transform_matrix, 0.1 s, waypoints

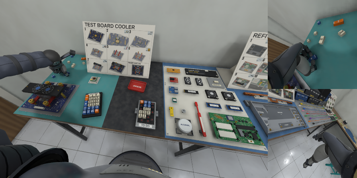R 109 -700 1007, 0 0 -100, 53 -85 0, 96, tips 15 -12 123, 21 106 124, 4 106 125, -13 107 122, -28 104 102. L 559 547 849, 0 0 -100, -60 -80 0, 5, tips 18 -32 106, 18 -60 108, 7 -43 71, -10 -40 63, -21 -39 57. Base. Camera 124 12 1336, 61 10 -78, 16 -99 0
right matrix: 0.849 0.528 -0.001 0.109 0.528 -0.849 0.000 -0.700 -0.001 0.000 -1.000 1.007; gripper: 0.096; thumb: 0.015 -0.012 0.123; index: 0.021 0.106 0.124; middle: 0.004 0.106 0.125; ring: -0.013 0.107 0.122; little: -0.028 0.104 0.102
left matrix: 0.799 -0.601 0.004 0.559 -0.601 -0.799 0.002 0.547 0.002 -0.004 -1.000 0.849; gripper: 0.005; thumb: 0.018 -0.032 0.106; index: 0.018 -0.060 0.108; middle: 0.007 -0.043 0.071; ring: -0.010 -0.040 0.063; little: -0.021 -0.039 0.057
base: 0.000 0.000 0.000

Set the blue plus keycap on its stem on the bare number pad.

right matrix: 0.849 0.529 -0.003 0.109 0.529 -0.849 0.000 -0.700 -0.003 -0.002 -1.000 1.007
left matrix: 0.797 -0.604 -0.004 0.559 -0.604 -0.797 0.003 0.547 -0.005 0.000 -1.000 0.863; gripper: 0.000; thumb: 0.018 -0.035 0.105; index: 0.019 -0.056 0.106; middle: 0.007 -0.043 0.067; ring: -0.010 -0.040 0.059; little: -0.021 -0.040 0.055
